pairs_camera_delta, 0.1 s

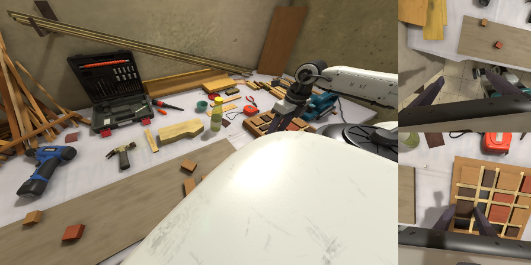R 326 4 574, 0 70 72, 89 -32 31, 58. L -415 269 67, 0 70 72, 68 -52 51, 128. Base. Camera 461, 0 -70 -71

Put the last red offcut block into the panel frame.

R: position x=+0 y=-4 z=-4 rotation rx=+0.1 ry=-0.1 rz=+0.1 grip=+6 | base forward=+0 left=+0 turn_left=+0.0
